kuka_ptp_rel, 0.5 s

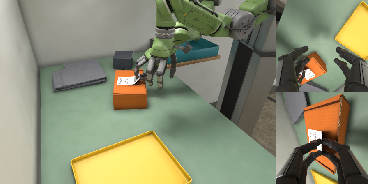R joints -54 -3 30 76 120 94 25, 483 132 107, 65 0 -76, -76 0 -65, 0, tips 18 -7 145, 18 6 144, -18 6 144, -18 -8 144. L joints 21 -34 87 62 116 153 -31, 412 329 200, 0 0 -100, 57 82 0, 73, tips 18 45 147, 18 -45 147, -18 -44 146, -18 44 146. Torso joints 782. Base. Camera 524 943 540, -4 -84 -54, -100 5 0

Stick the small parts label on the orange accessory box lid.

R: PTP_REL {A1 7.48, A2 9.10, A3 2.47, A4 -10.31, A5 9.50, A6 15.76, A7 -15.96}
R: GRIP(14.5)
R: SET_thumb({thumb_x 0.0, thumb_y -11.4, thumb_z 1.5})
R: SET_index({index_x 0.0, index_y 13.2, index_z 1.6})
R: SET_middle({middle_x 0.0, middle_y 11.8, middle_z 1.3})
R: SET_ring({ring_x 0.0, ring_y -11.3, ring_z 1.5})
L: PTP_REL {A1 -0.02, A2 -0.05, A3 0.04, A4 0.03, A5 -0.02, A6 0.02, A7 0.00}
L: GRIP(72.6)
